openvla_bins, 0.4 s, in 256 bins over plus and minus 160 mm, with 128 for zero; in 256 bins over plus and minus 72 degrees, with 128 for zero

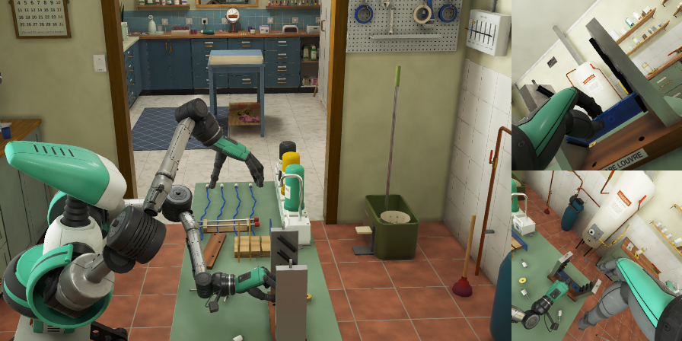R -53 29 1374, 1 93 37, 97 -9 21, 96, tips 15 -12 123, 21 106 124, 4 106 125, -13 107 122, -28 104 102. L 73 360 1537, 81 54 23, -59 75 30, 1, tips 15 -38 125, 23 -54 125, 7 -54 126, -10 -43 56, -22 -42 51. Base. Camera 984, -1 -93 -37

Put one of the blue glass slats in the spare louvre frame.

128 128 128 128 128 128 255 128 128 128 128 128 128 128 128 128 128 128 128 128 128 128 129 128 128 128 128 128 19 128 134 129 128 123 129 128 123 129 128 128 128 128 128 128 128 128 128
